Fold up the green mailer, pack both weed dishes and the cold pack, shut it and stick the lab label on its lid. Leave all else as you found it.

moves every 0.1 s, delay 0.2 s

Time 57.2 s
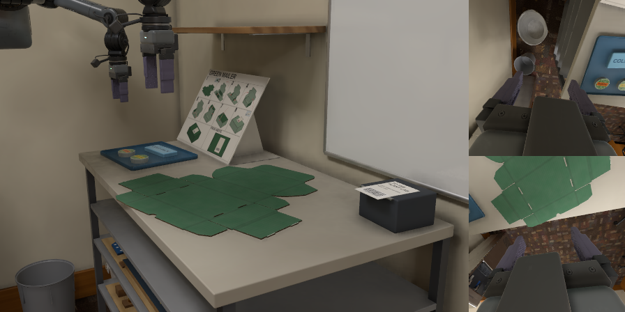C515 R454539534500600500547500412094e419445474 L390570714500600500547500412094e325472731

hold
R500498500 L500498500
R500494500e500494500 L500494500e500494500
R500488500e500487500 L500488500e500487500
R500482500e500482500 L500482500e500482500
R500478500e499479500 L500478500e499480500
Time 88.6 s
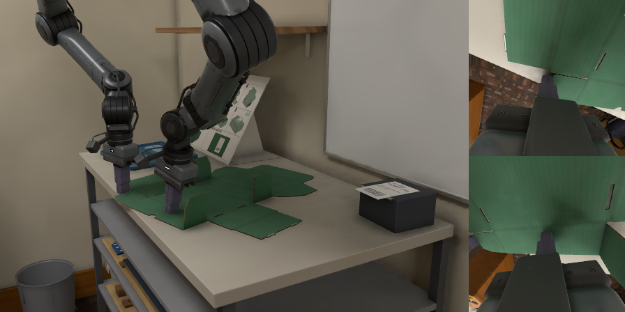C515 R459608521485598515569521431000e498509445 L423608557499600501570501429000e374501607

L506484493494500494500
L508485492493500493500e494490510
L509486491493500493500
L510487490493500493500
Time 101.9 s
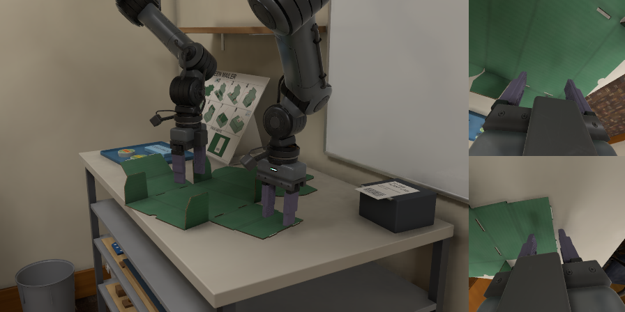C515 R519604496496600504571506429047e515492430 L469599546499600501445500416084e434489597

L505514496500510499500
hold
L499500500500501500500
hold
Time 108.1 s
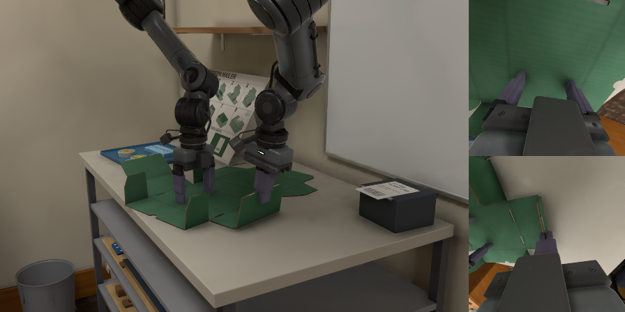C515 R511596505488599512570517431002e515492430 L471608544499600500430500429084e437491590

R488480510494499495500
R486482511495499496500
R486485512496499497534
R490491508498499499500
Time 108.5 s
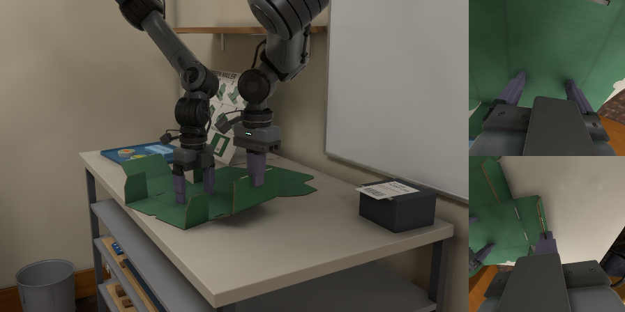C515 R508587508500600500571500429002e516494436 L471608543499600500430500429084e437491590

hold
hold
hold
hold
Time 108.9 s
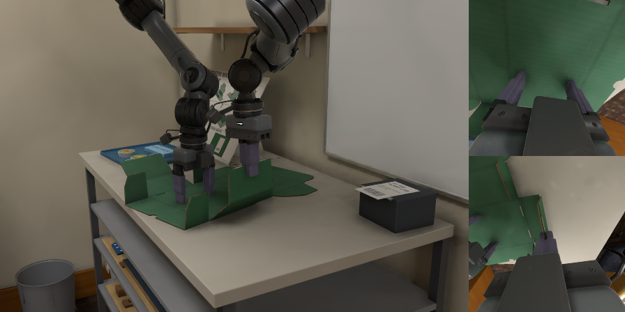C515 R505584511503600497571496430018e515496442 L471608543499600500430500429084e437491590

R500500499
hold
R499497499501500499506
R495484497503500497500
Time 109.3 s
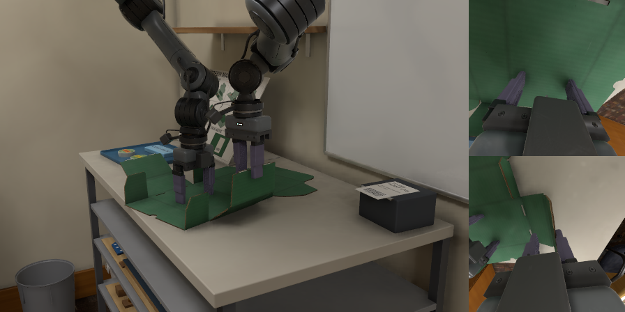C515 R504584511502600498571497430036e516496442 L471608543499600500430500429084e437491590

R489473494506500495500e507488483
R480482489508500493500e503489474
R471497485509500493500e493494466
R467505483508500494500e490496466
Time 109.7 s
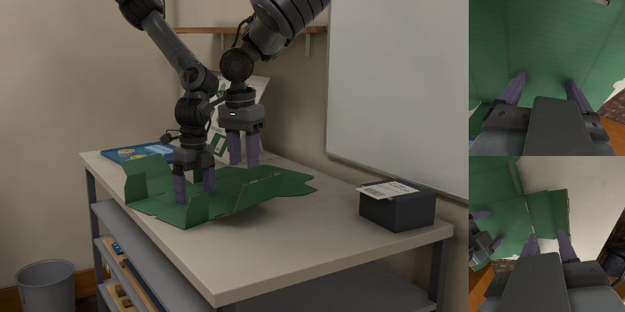C515 R501576510508600505571497430042e517493438 L471608543499600500430500429084e437491590

R470505485507500495500e494492472
R473506487506499496500e500489480
R476505488505499496500e506488490
R479505489505500496500
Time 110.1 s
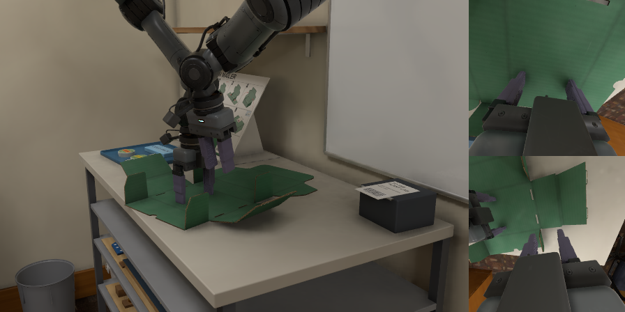C515 R487578504517597515571499430042e514491425 L471608543499600500430500429084e437491590

R479505490505500497500
R480508490505500497500
R481512491505501496500
R483515491505501496500
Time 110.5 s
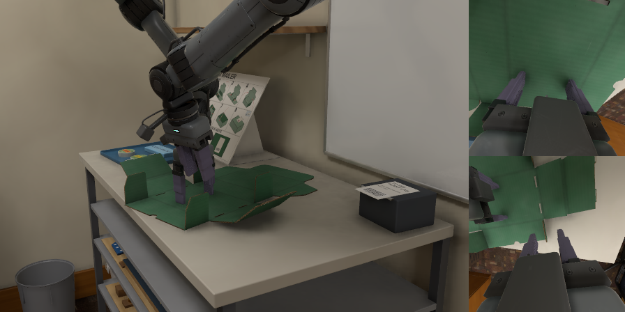C515 R476581499522595523572500430042e519487428 L471608543499600500430500429084e437491590

R492523497503500497500
R503533504e483517497
R508538509e480516489
R509537507
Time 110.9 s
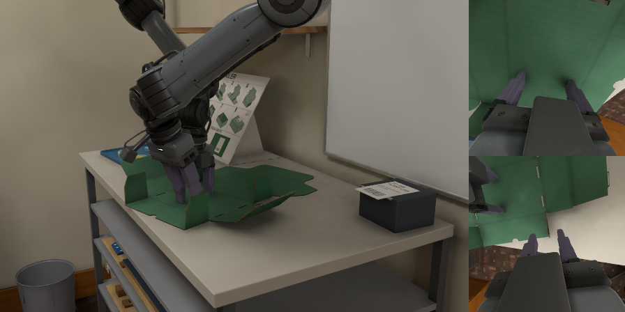C515 R472589498526593527572500430042e519491439 L471608543499600500430500429084e437491590

R507523505
R503508501
hold
R500500498500500500474
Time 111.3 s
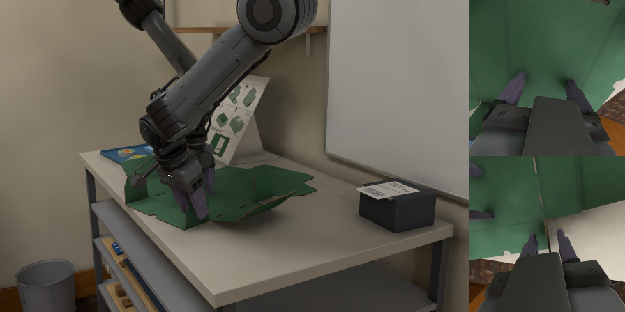C515 R475602501526593527572500430042e512497437 L471608543499600500430500429084e437491590

R499500498
hold
hold
hold
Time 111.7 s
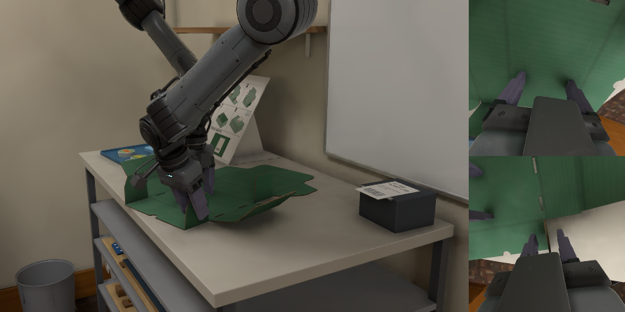C515 R475602501526593527572500430027e512497437 L471608543499600500430500429084e437491590

hold
R500500499500500500491
hold
hold
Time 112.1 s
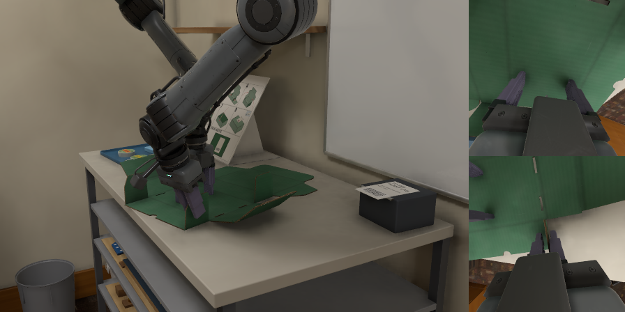C515 R475602501526593527572500430007e512497437 L471608543499600500430500429084e437491590

hold
R500499501495500505497
R502496504490500510500e490500475
R504495506489500511500e481506475
R507495508490500511500e477512486
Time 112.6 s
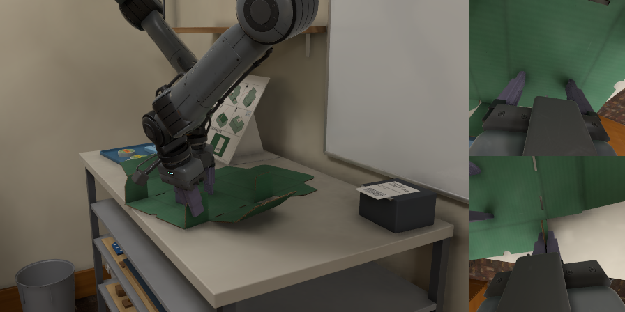C515 R475601502519596519572500430007e510497431 L471608543499600500430500429084e437491590

R511495512491500510500e478516501
R517495517492501508500
R521497521495501506500 L498512500
R522501522497501504505
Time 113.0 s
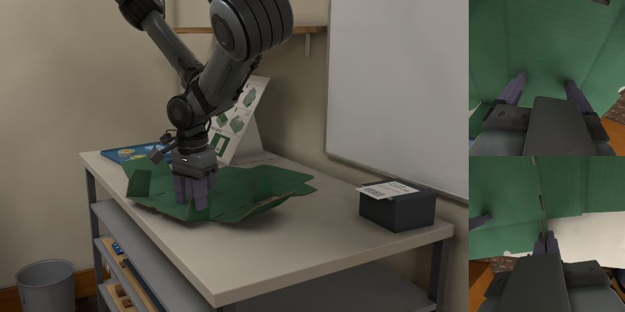C515 R478599504504600503572500431007e501503430 L471608544499600500430500429084e437491590

R520506521
R519510520
R516513517501501500500
R514515515
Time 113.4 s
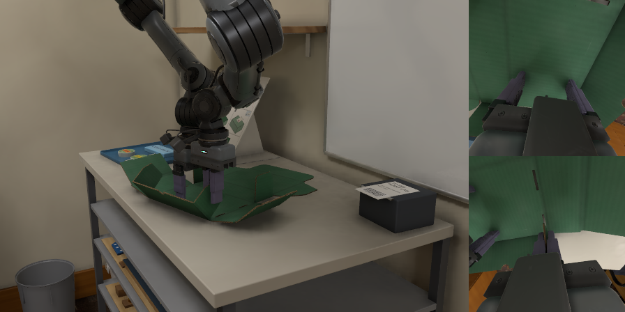C515 R486599511500600500572500430008e500506438 L471608544499600500430500429084e437491590

R512518514
R511519512501500499528
R507515508
hold
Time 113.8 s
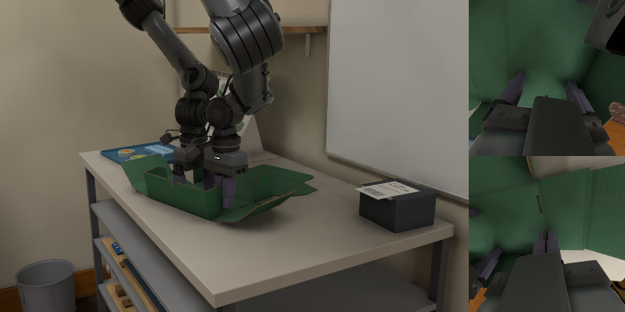C515 R492605518499600499571500430015e501507445 L471608544499600500430500429084e437491590

hold
R501500499501500500508
R506494505500500501500
R516486514498500501500
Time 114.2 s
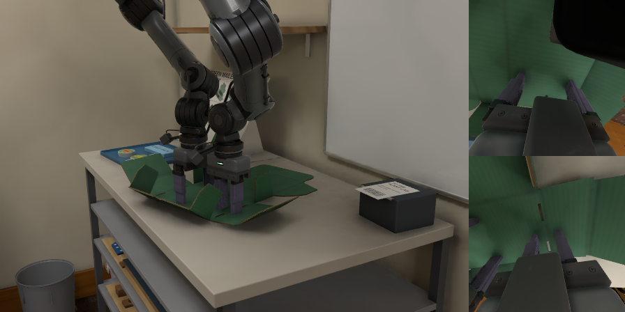C515 R493607520500600501571501430044e501507448 L471608544500600500430500429084e437491590

R523486523498500501500
R525493526498500502500e508496533
R526498526498500502500e509494537
R527498528e507492538
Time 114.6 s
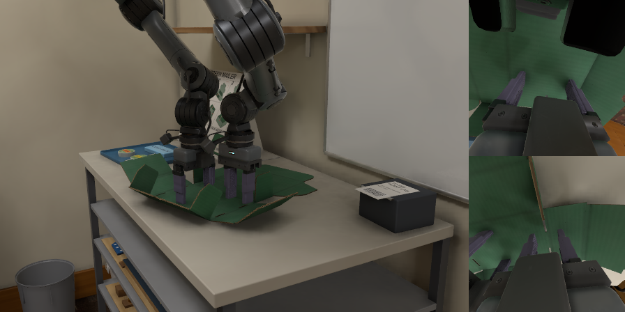C515 R500603527498600499571500430044e502507454 L471608544500600500430500429084e437491590

R526499527498500501500
R526499526498500502500
R518499518
R507499506
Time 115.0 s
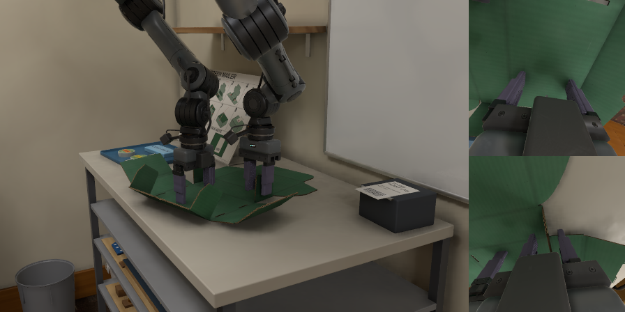C515 R512602539496600496571500430044e506504470 L471608544499600500430500429084e437491590

R501501499
R500501499500500500463
hold
hold
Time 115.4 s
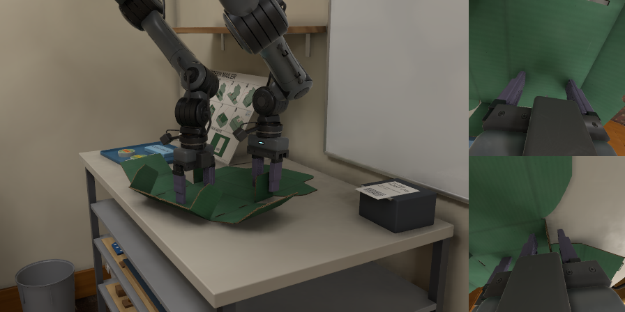C515 R516602542495600495571500430044e506501478 L471608544500600500430500429084e437491590

hold
hold
hold
hold
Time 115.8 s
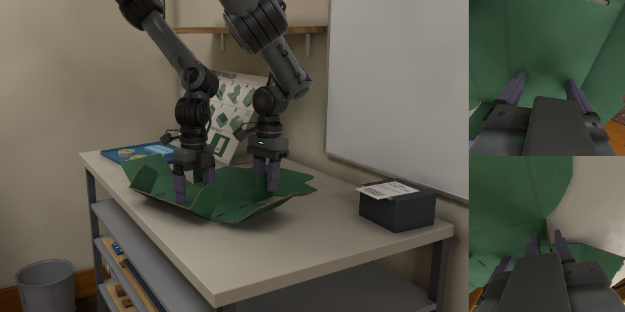C515 R516602542495600495571500430018e506501478 L471608544500600500430500429084e437491590

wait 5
R499501498
hold
hold
R499499498505500495500
R497496497510500490500
R495494494512500488500
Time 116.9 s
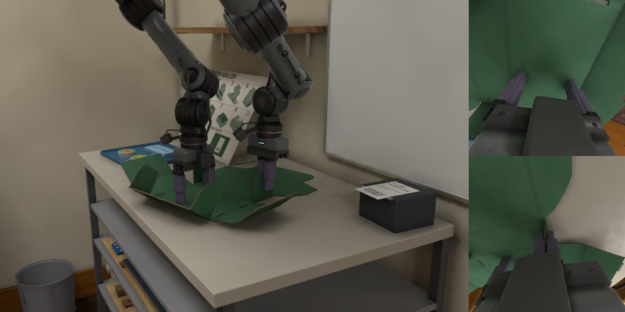C515 R516602542496600496571500430007e507502474 L471608544500600500430500429084e437491590

R492493491512500489500
R488494487510499491500
R484495483507499494497
R481498480505500496505
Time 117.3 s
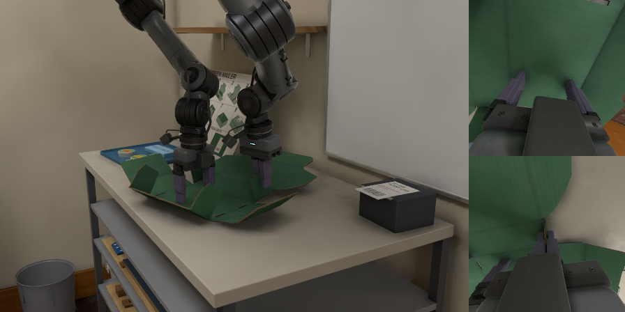C515 R514599541512599512571500430007e508504459 L471608544500600500430500429084e437491590

R480502480504500497500
R479506480502499498500
R479510478501499499500e501497487
R480514481501499500500
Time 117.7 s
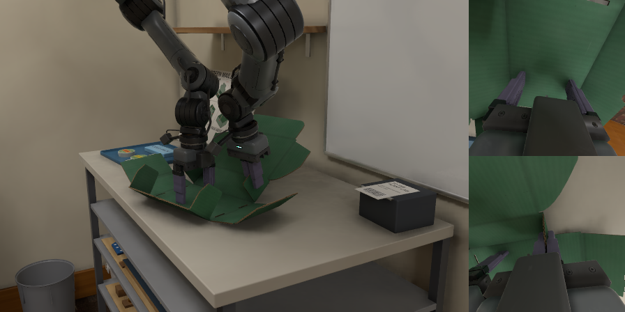C515 R509598535521595522571500429007e508502446 L471608543499600500430500429084e437491590

R482517482501499500500
R483520484501499500500
R486521486501499500500 L497509500500500500491
R491514491500499500500 L494493501
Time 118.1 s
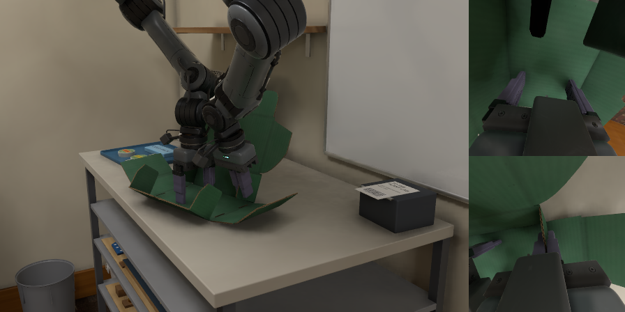C515 R501602527524594524571500429008e508502441 L471608543499600500430500429084e437491590

L491475501500500500482
L491460502e500482524
L490457502501499500489
L481462503
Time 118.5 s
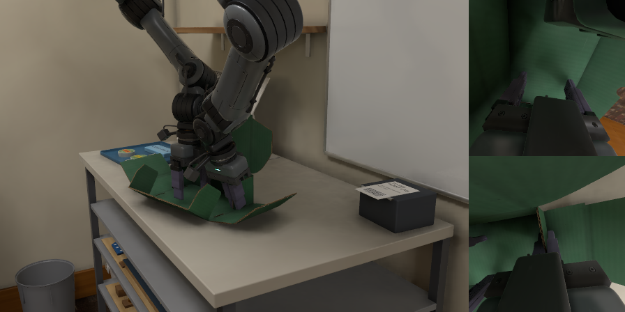C515 R499606525524594525571500430007e507502440 L469601544500600500430500429066e436487597

L471470504500500501500
L463481505
L458491506
L454497506e478498519
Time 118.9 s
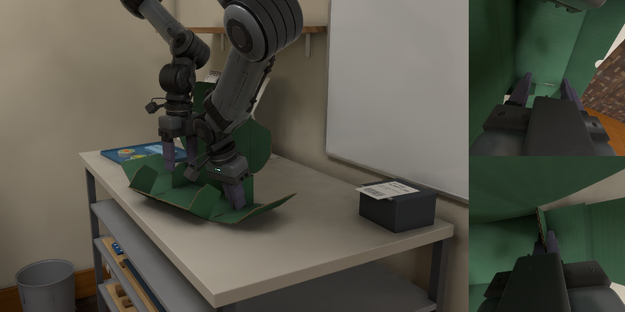C515 R499606525524594525571500430007e507502440 L460586545500600500430500428060e431483607

L458498505
L474498503
hold
R500503499
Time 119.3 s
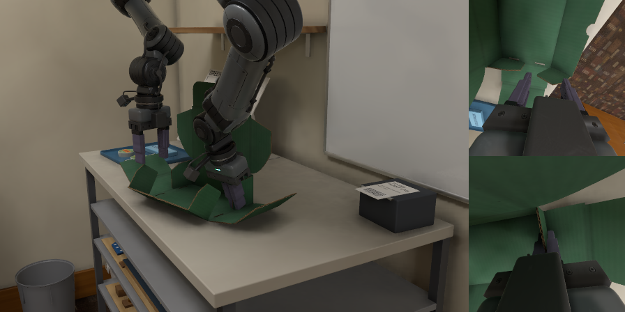C515 R498606525524594525571500430007e507502441 L442584548499600501430500428060e423482614

L500501500
hold
hold
L501507504
L502514507500501500500
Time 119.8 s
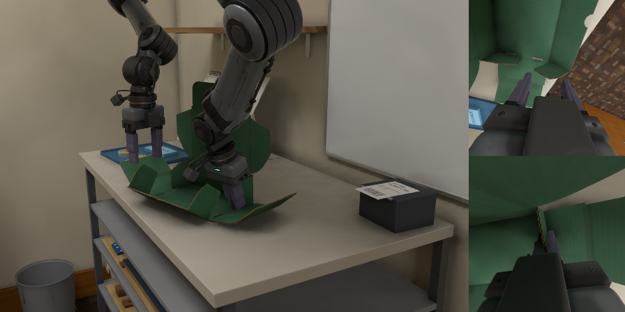C515 R498606525524594525571500430007e507502441 L441584548499600501430500428060e423482614

L502514505
L502510503
L506505507
L512503513
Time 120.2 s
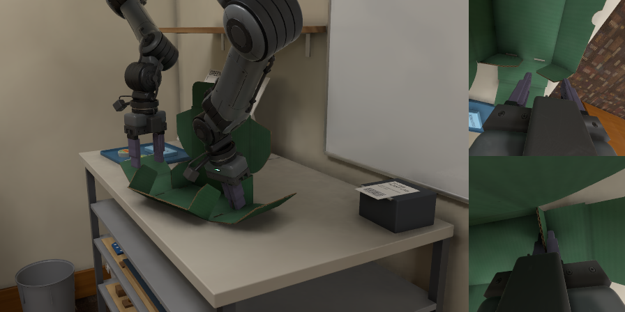C515 R498606525524594525571500430007e507502441 L442589550499600500429500429061e421483613

L515504517
L514507516
L513510515
L512512515e504498500
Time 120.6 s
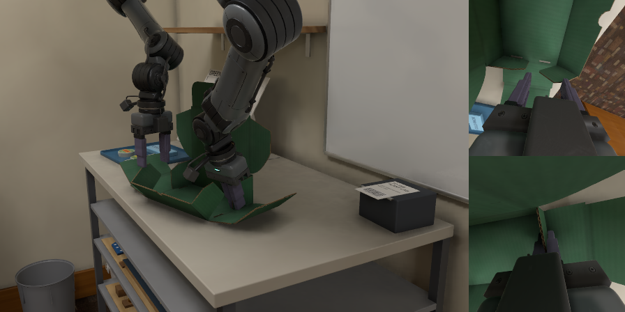C515 R498607525524594525571500430007e507502441 L446588554498600499429498429061e421481615

L510516513
L508518510502500499491
L502515505
hold
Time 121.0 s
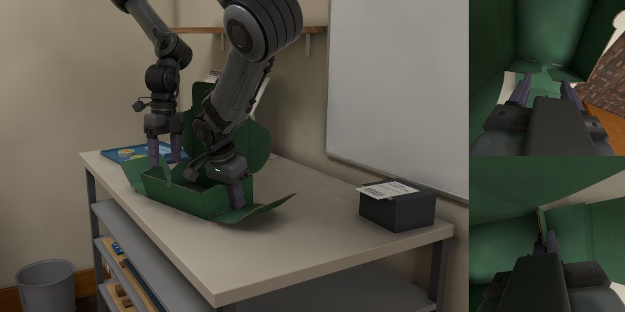C515 R498606525524594525571500430007e507502440 L453591561499600499430498429059e423480616

hold
hold
hold
hold
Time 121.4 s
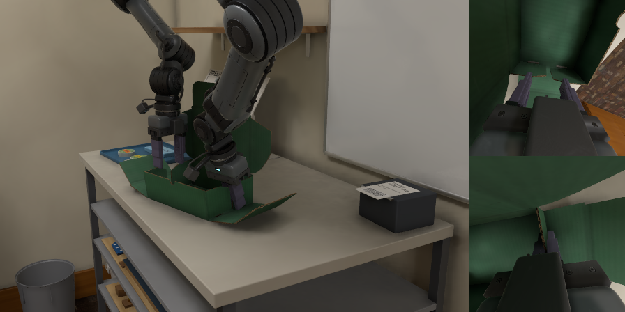C515 R498606525523594524571500430007e507502441 L453592561498600498429497429051e423480616

hold
R499500499500500500500
hold
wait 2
R499500499500500500500
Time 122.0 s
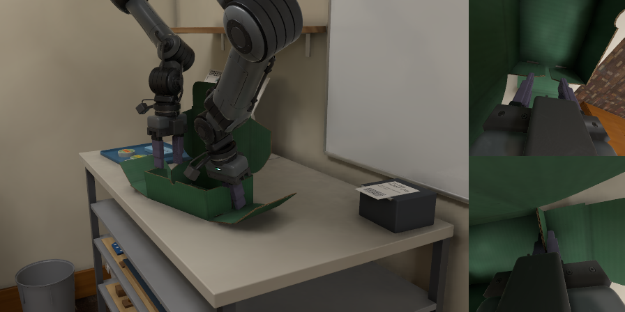C515 R498606525523594524571500430007e507502441 L453592561498600499429498429051e423480616

hold
hold
hold
R499501499500500500519
hold
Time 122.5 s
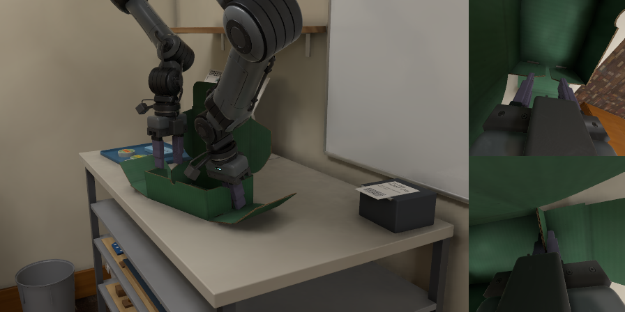C515 R498606525523594524571500430007e507502441 L453592561499600499429499429050e423480616

hold
hold
hold
hold
R500496498500500499500
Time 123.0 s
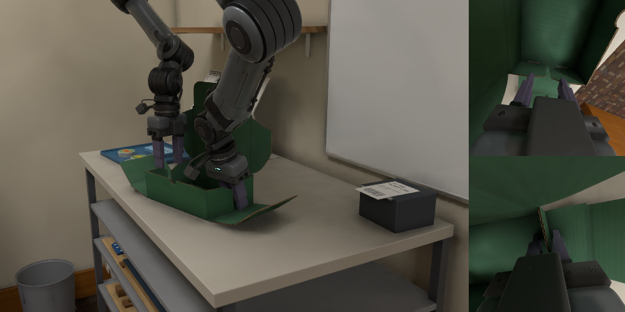C515 R498606525523594524572501430026e507503441 L454592561500600500429499429050e423480616

R499479496501500499500
R497463495
R499457493
R503460489500500502492e508486478
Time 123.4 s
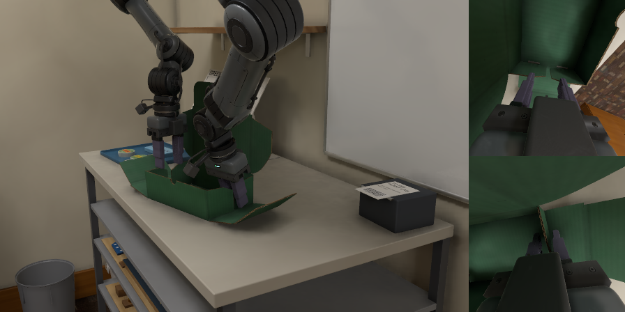C515 R498600524523594525572501430026e509500436 L454592561500600500429500429049e423480616

R514475479500499507500e509482475
R524491470499498513485
R528499464499498515500
R529500463499499515488
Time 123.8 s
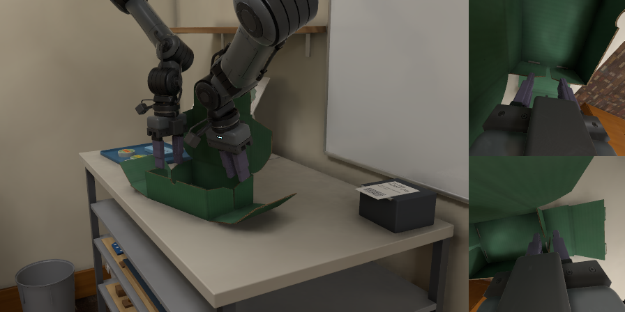C515 R502586517517595525572506431025e512492425 L454592561500600500429500429049e423480616

R529501463499499516500
R529502465500499516495
R527509468500498515500
R522517474500498513500
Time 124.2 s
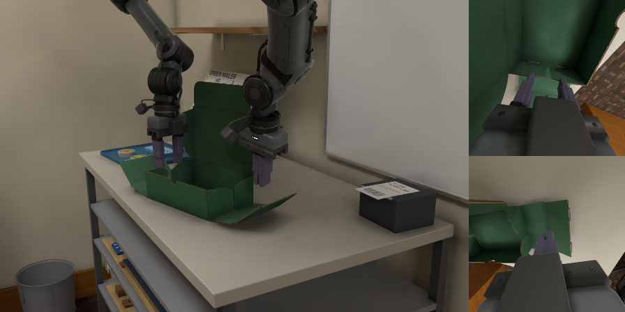C515 R513586503496597525571520432004e515485418 L454592561500600500429500429049e423480616

R511529487500499509500e503509516
R498535499499500505500
R485521513500500502500
R478502520500500501510
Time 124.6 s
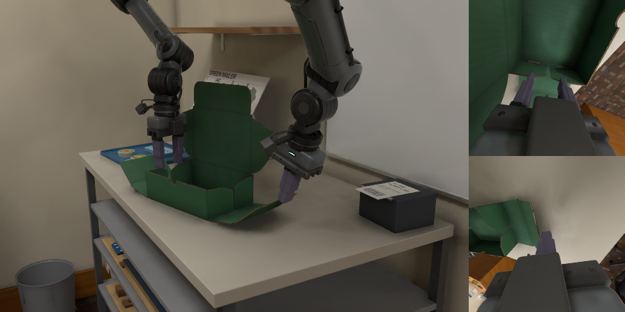C515 R522594492478594525567533434000e517483420 L454592561500600500429500429049e423480616

R475493522499500500507
R474489523500500500537
R475485522
R476481521500500500540
